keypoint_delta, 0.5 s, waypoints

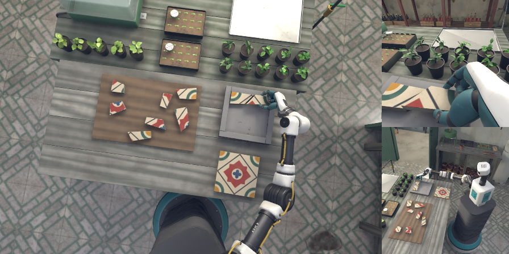R 348 1154 254, -63 76 16, 21 -4 98, 25, tips 14 19 124, 15 73 125, 6 46 62, -10 43 56, -22 42 51. Base. Camera 2042, 0 99 10, 100 0 0

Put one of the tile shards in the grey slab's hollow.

R498512503503499513497501483t502518496i502482496m500499501r500500500l501499500 B500500500
